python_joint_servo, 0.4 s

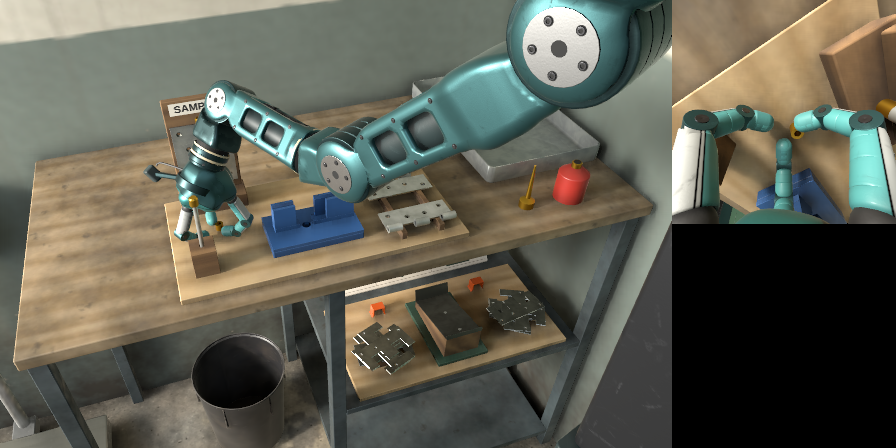R joints -12 40 53 37 -89 87, 587 171 16, 11 -3 -99, 24 -97 6, 26, tips 0 -21 137, 18 10 136, -19 11 137. Torso joints 722. Base. Camera -194 428 698, 64 -42 -64, -56 -83 -2
arm.servo_j([-0.216, 0.700, 0.932, 0.644, -1.557, 1.520])
arm.gripper.move(0.026)
arm.move_thumb(0.000, -0.021, 0.137)
arm.move_index(0.018, 0.010, 0.136)
arm.move_middle(-0.019, 0.011, 0.137)
torso.move(0.722)
base.move(0.000, 0.000, 0.000)

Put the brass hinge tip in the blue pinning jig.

arm.servo_j([-0.200, 0.711, 0.919, 0.677, -1.609, 1.540])
